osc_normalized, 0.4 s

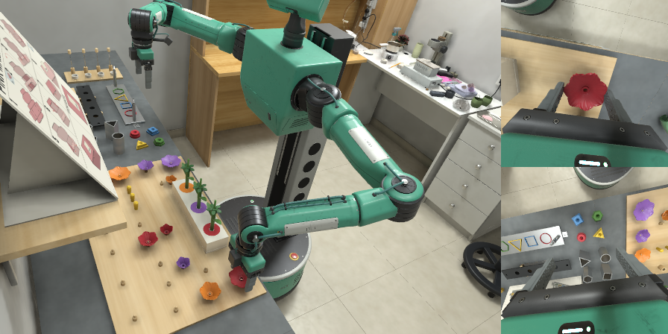R 496 -264 267, 0 0 -100, 2 100 0, 110. L 477 520 53, 0 0 -100, 1 100 0, 72. Base. Camera 880 1002 922, -47 -63 -62, -86 50 15

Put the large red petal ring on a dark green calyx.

[0.000, 0.000, 0.000, 0.000, 0.000, 0.000, -1.00, 0.021, -0.075, 0.362, 0.000, 0.000, 0.000, -0.29, 0.000, 0.000, 0.000]
